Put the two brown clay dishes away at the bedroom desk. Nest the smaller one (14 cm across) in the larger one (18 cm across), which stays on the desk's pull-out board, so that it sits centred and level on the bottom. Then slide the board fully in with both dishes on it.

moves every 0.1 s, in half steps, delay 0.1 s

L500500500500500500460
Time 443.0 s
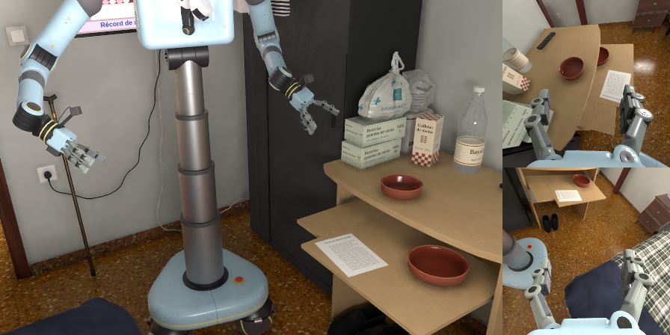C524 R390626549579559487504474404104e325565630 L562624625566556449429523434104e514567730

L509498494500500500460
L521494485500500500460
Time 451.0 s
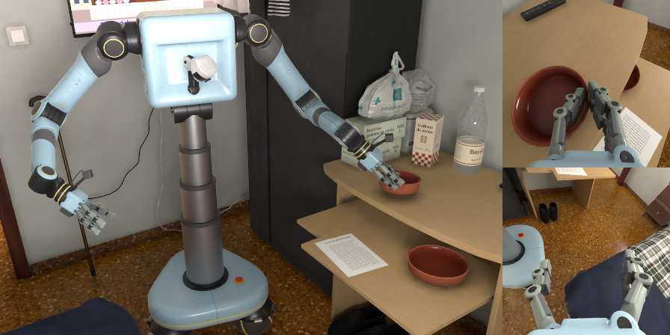C524 R390674549579559487504474404104e325613630 L616664588571564471457506410006e551623681

hold
hold
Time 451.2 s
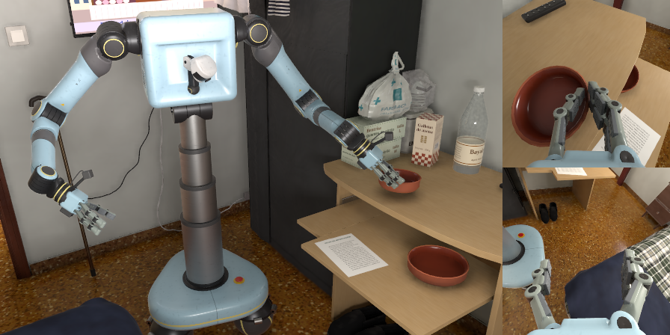C524 R390674549579559487504474404104e325613630 L616664588571564471457506410006e551623681

L494492485502500499500
L490486467504502498500
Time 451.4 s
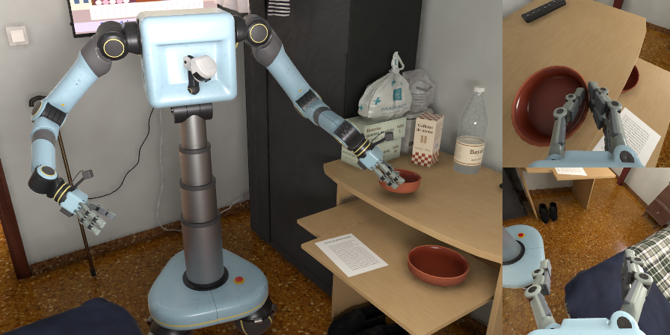C524 R390674549579559487504474404104e325613630 L616664588571564471457506410006e551623681

L482476439504504498500
L476472418504506498500
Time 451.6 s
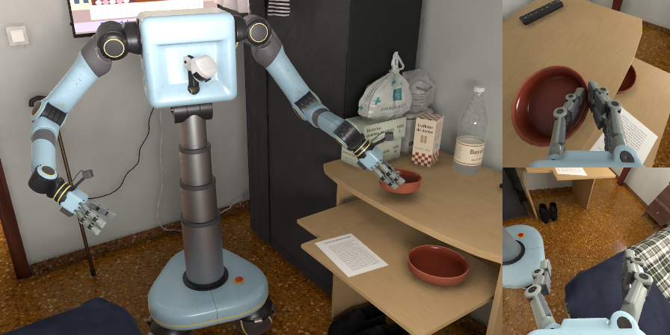C524 R390674549579559487504474404104e325613630 L615662584571564471457508410006e550624678

L471466400503508496500
L469464392503508496500
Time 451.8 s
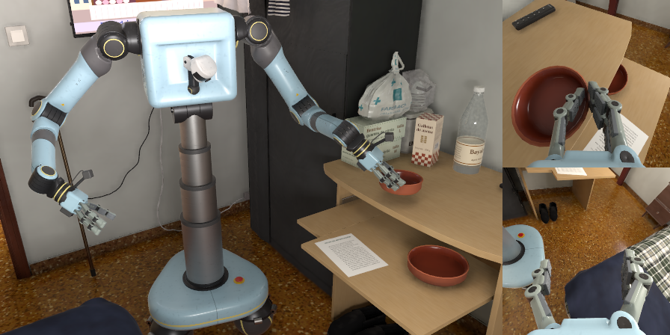C524 R390674549579559487504474404104e325613630 L612659575571564470455509411006e547627670

L468462390504508498500
L466462391504508498500
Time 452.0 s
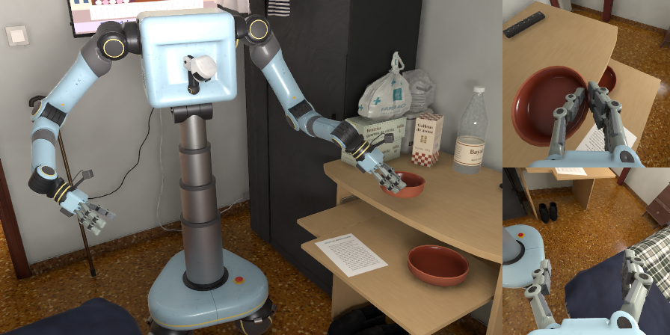C524 R390674549579559487504474404104e325613630 L609656564571564469453510413006e543628660

L466462391504508498500
L466462391501508497500
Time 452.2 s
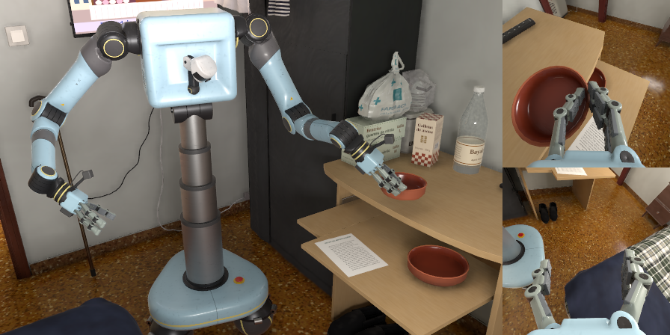C524 R390674549579559487504474404104e325612630 L606653553570564468450511414006e539628648

L468462390501510497500
L467464393504510498500
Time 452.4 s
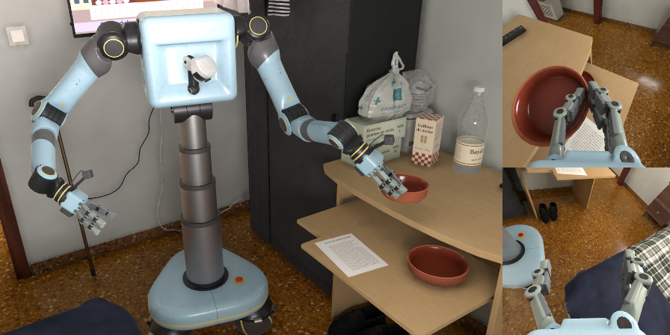C524 R390674549579559487504474404104e325612630 L603649542569563466448512415006e535625638

L470464398504508498500
L471468409502506499500
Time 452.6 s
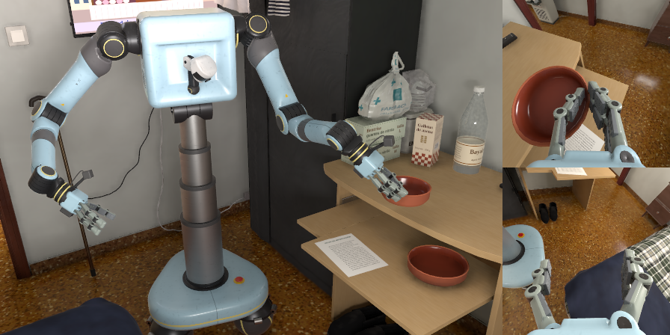C524 R390674549579559487504474404104e324613630 L600646531569564465445513417006e532621628

L478476432501506497500
L487482457
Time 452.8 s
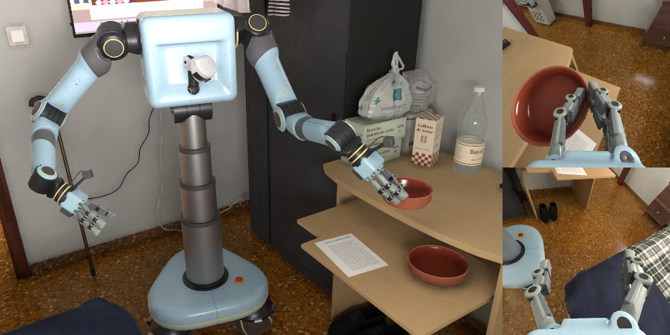C524 R390674549579559487504474404104e324612630 L597643522568564464444514418006e530616619

L494490480
hold
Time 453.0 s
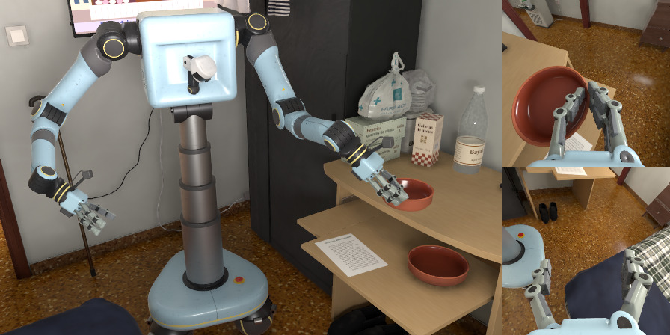C524 R390674549579559487504474404104e325613630 L596641519568563463443514419006e529613615

hold
hold
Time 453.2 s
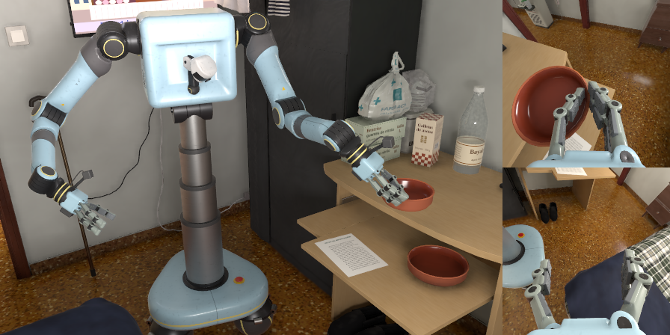C524 R390674549579559487504474404104e325613630 L596641518568563463443514419006e529612614

hold
L499498503502500499500
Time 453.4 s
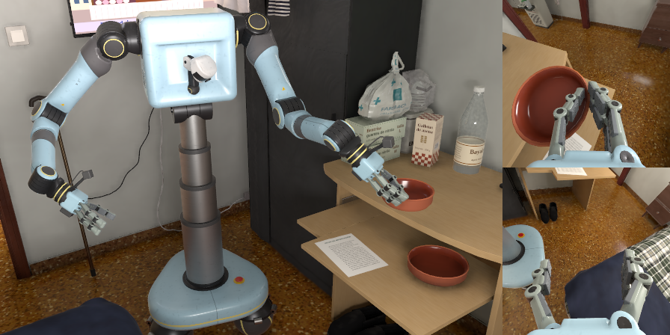C524 R390674549579559487504474404104e325613630 L596641518568563463443514419006e529612614

L499496503
L499496503
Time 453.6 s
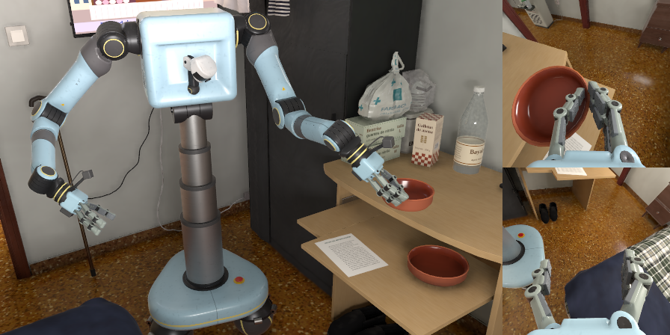C524 R390674549579559487504474404104e325613630 L596641518568563463443514419006e529612614

hold
hold
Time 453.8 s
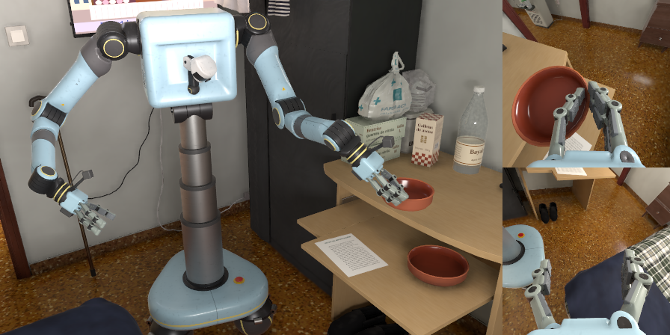C524 R390674549579559487504474404104e325613630 L596641518568563463443514419006e529612614

R500502500 L501500502
R498510501e500510500 L501508502e501510502
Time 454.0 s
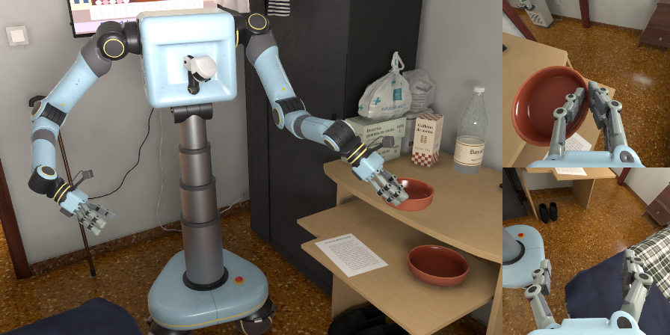C524 R390674549579559487504474404104e325613630 L596641519568563463443514419006e529612614

R499520503e500520500 L499520503e500524500
R499532503e497530499 L498532501e500538500
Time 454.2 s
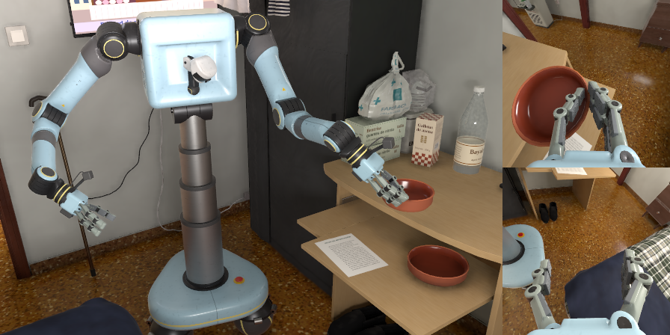C524 R389675549579559487504474404104e325613630 L597643519568563463443514419006e529613614

R500540500e499540498 L498540501e500546500
R500552500e504548498 L500550500e500550500
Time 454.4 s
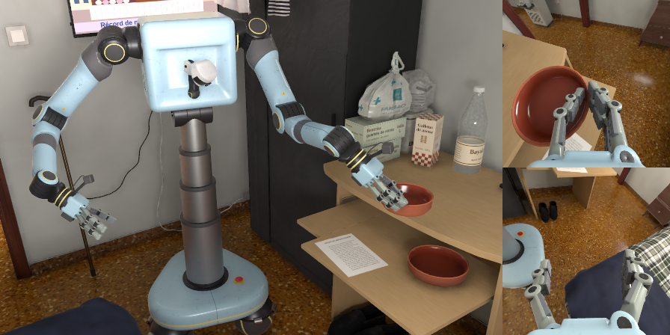C524 R390679549579559487504474404104e325616630 L596647519568563463443514419006e529616614

R500556500e506552499 L499554503502500499500e500552500
R499552503e502546499 L501550502e500550500
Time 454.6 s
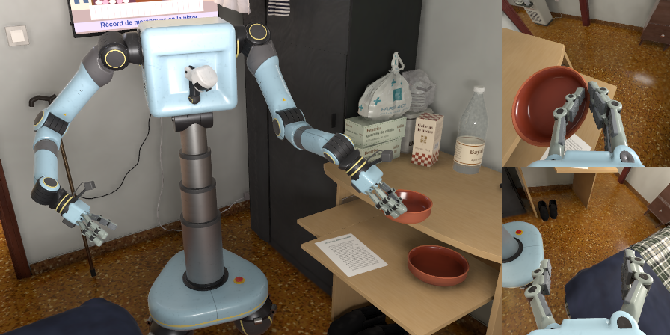C524 R390685549579559487504474404104e325621629 L596652519568563463443514419006e529621614

R499544503e497542499 L499542503e500550500
R499542503e496540497 L500540500e502548499
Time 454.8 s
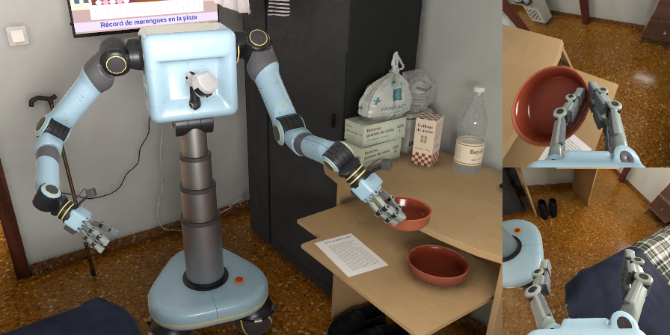C524 R389690549579559487504474404104e325626629 L596658519568564463443514419006e529627614

R500544500e498542496 L498542501e500550500
R500546500e498544496 L500544500e500550500
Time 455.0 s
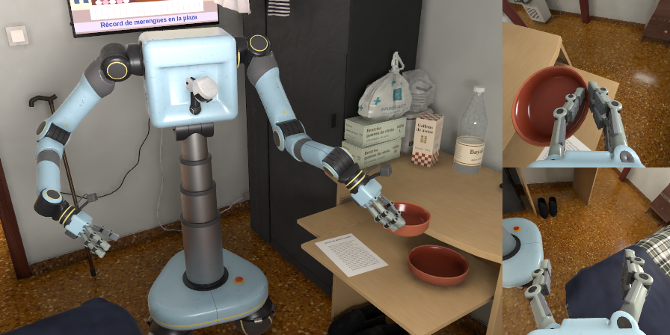C524 R389694550579559487504474404104e325630629 L596662519568564463443514419006e529631614

R500544500e496540497 L498542501e500552500
R499544503e496540497 L500542500e502552499
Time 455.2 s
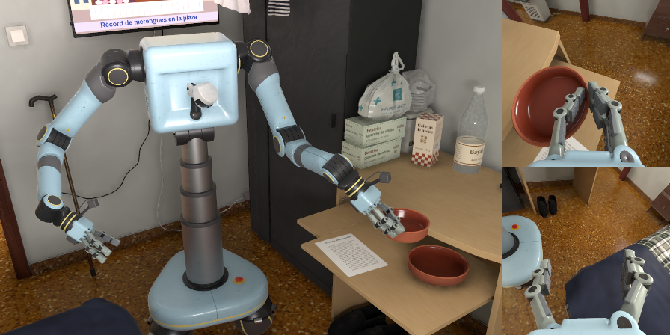C524 R390699550579559487504474404104e325634629 L596667519568564463443514419006e529637614

R498544501e496540497 L501542502e502552499
R500546500e498542496 L501544502e502552499
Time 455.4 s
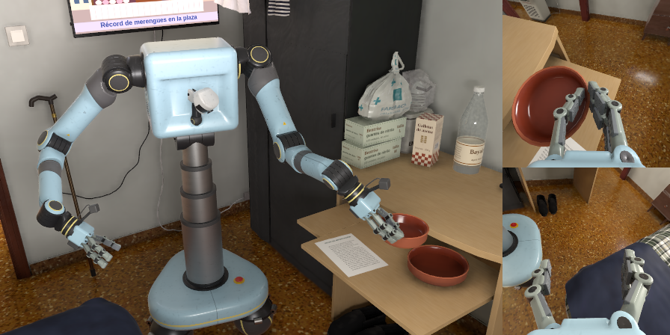C524 R390704550580559487504474404104e324638629 L596671519568564463443514419006e529642614

R500544500e498540496 L499544503e500552500
R500540500e495536496 L498540501e502550499
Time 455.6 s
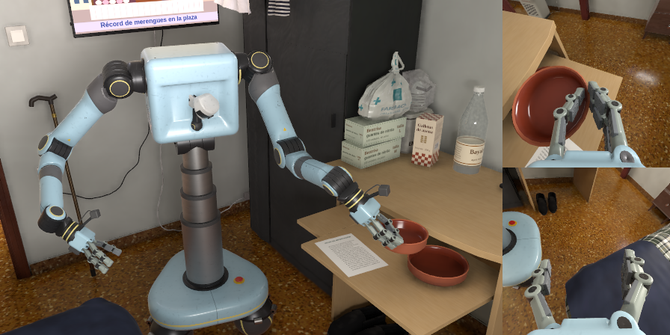C524 R390708550579559487504474404104e324642628 L596676519568564463443514419006e529647614

R498542501e495536496 L500538500e502550499
R501544502e497540495 L500540500e502552499
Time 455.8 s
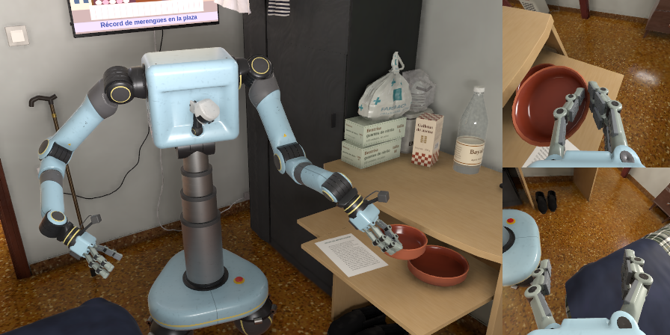C524 R389712549579559487504474404104e324646628 L596680519568564463443514419006e529652614

R501544502e495540496 L501542502e502554499
R500542500e495538496 L498540501e502554499
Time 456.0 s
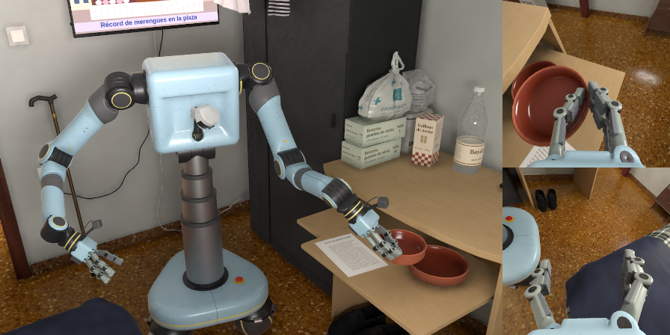C524 R390717550579559487504474404104e324650628 L596685519568564463443514419006e529657614

R498544501e495538496 L500540500e502552499
R499540498e492534493 L500536500e502552499
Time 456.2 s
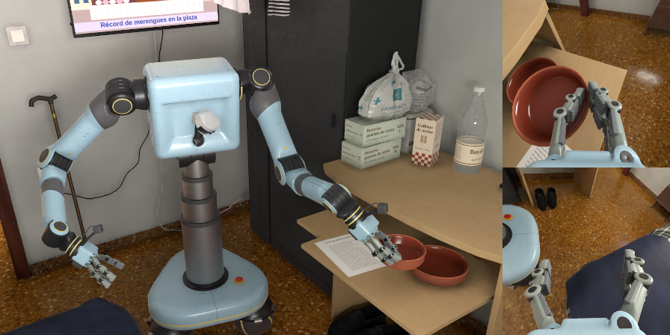C524 R390722550579559487504474404104e323654627 L596689519568564463443514419006e530663614

R500528500e486524489 L501526502e504552498
R500516500e487514493 L498512501e502536499
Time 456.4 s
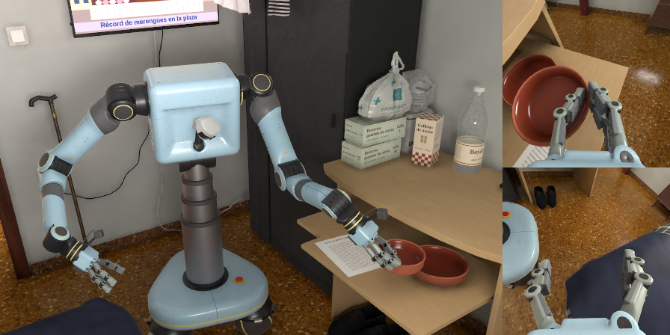C524 R389726549579559487504474404104e322658627 L596693519568564463443514419006e530668614

R500506500
R500500500
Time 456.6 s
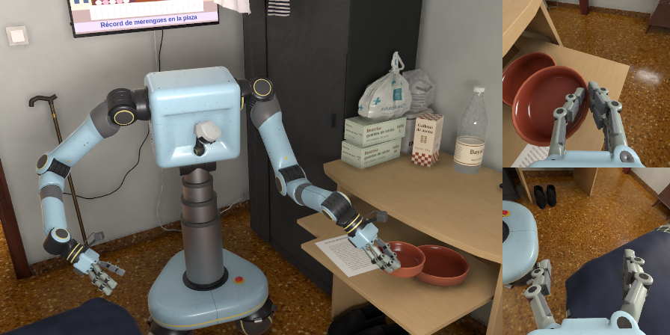C524 R390727549579559487504474404104e321659626 L596694519568563463443514419006e530673614

hold
hold
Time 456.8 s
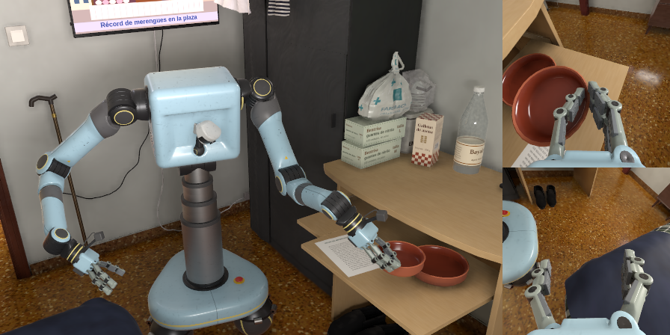C524 R390727549579559487504474404104e321659626 L596694519568563463443514419006e530672613

hold
hold
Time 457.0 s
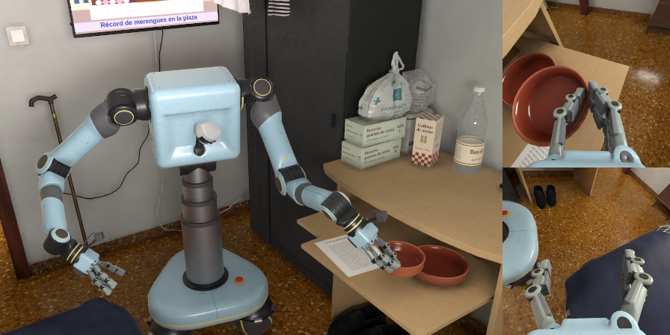C524 R390727549579559487504474404104e321659626 L596694519568563463443514419006e530672614

L501498502 E500490
E500465
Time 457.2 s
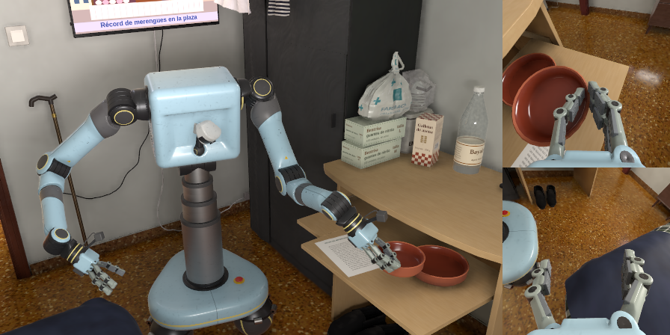C524 R390727549579559487504474404104e321659626 L596694519568564463443514419006e530672614

E500434
E500412
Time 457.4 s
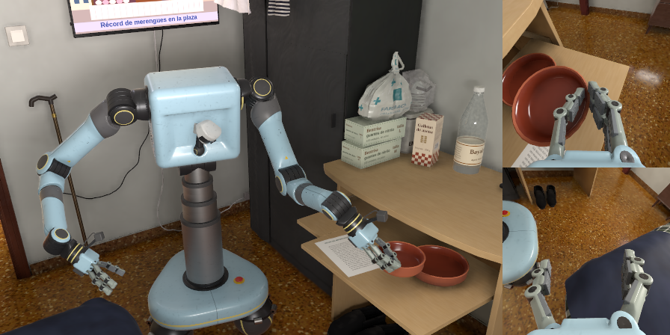C524 R390727549579559487504474404104e321659626 L596694519568564463443514419006e530672614

E500412
E500435
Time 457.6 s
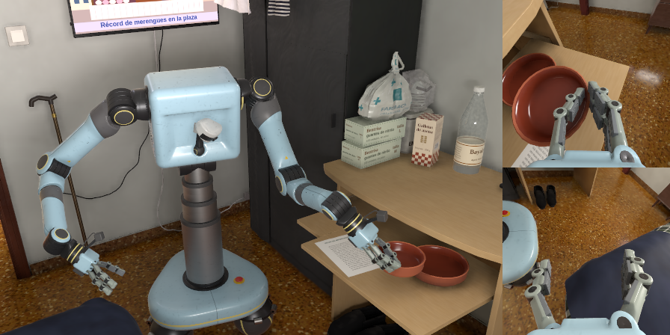C524 R390727549579559487504474404104e321659626 L596694519568564463443514419006e530672614

hold
hold
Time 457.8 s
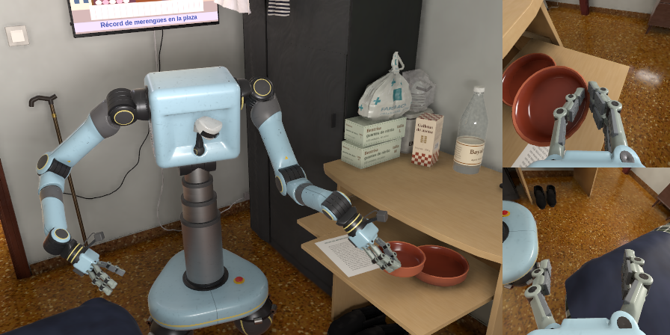C524 R390727549579559487504474404104e321659626 L596694519568564463443514419006e530672614

hold
hold
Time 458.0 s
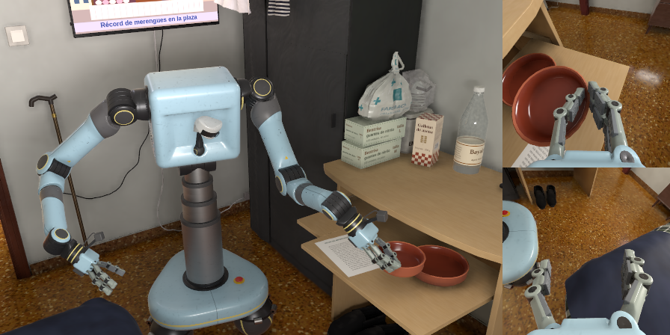C524 R390727549579559487504474404104e321659626 L596694519568564463443514419006e530672614

hold
hold
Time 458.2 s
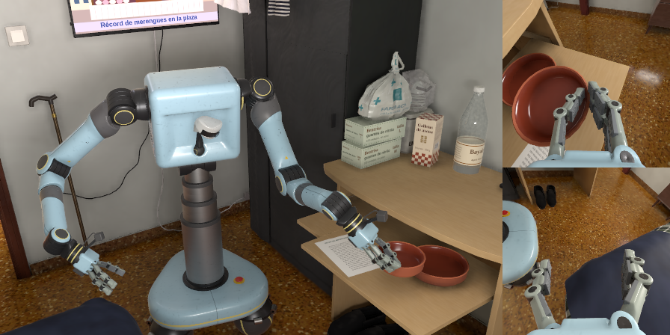C524 R390727549579559487504474404104e321659626 L596694519568564463443514419006e530672614

L512498505
L526500511
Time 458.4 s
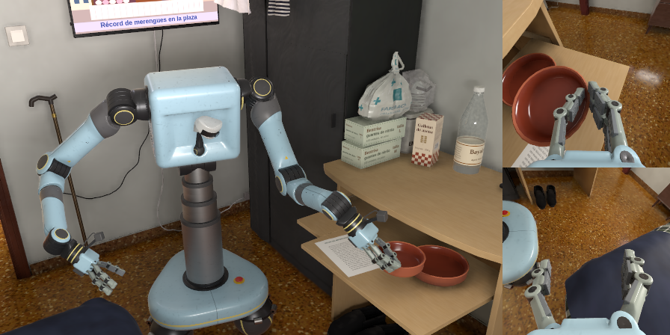C524 R390727549579559487504474404104e321659626 L597694519568564463443514419006e530672614

L549502520
L563502526
